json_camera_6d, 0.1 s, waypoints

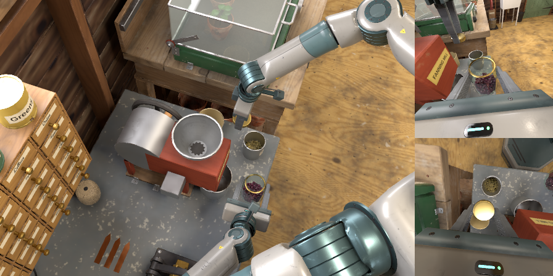R 113 -67 1383, -4 38 92, -36 86 -37, 60. L 146 146 1308, 25 -50 83, 95 27 -13, 70. Camera 1386, 1 -46 -89
{"right": {"position": [0.113, -0.067, 1.383], "rotation": [0.930, 0.352, -0.102, -0.364, 0.856, -0.367], "gripper": 0.060}, "left": {"position": [0.146, 0.146, 1.308], "rotation": [0.161, -0.820, -0.549, 0.955, 0.271, -0.125], "gripper": 0.070}}

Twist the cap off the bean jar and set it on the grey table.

{"right": {"position": [0.105, -0.060, 1.465], "rotation": [0.847, 0.503, -0.172, -0.530, 0.774, -0.346], "gripper": 0.050}, "left": {"position": [0.146, 0.146, 1.308], "rotation": [0.165, -0.816, -0.554, 0.953, 0.277, -0.124], "gripper": 0.060}}
